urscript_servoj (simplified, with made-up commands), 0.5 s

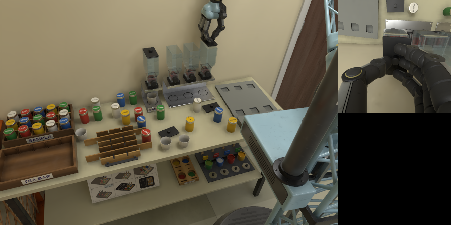R joints 21 49 52 86 -39 64 -59, 796 147 370, 0 4 -100, -11 99 4, 13, tips 0 -18 176, 30 7 177, 0 19 178, -30 7 177. Torso joints 607. Base. Camera -402 600 962, 73 -15 -66, -19 -98 1
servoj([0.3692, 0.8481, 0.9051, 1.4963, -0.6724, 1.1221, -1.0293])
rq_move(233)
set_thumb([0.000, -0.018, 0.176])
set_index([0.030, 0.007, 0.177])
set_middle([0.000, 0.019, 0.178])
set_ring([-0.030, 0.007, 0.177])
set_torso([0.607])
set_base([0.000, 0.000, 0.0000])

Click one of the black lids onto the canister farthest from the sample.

servoj([0.3644, 0.8562, 0.8925, 1.5081, -0.6852, 1.0946, -1.0212])
rq_move(255)
set_thumb([0.000, -0.015, 0.175])
set_index([0.030, 0.008, 0.177])
set_middle([0.000, 0.013, 0.176])
set_base([0.000, 0.000, -0.0001])
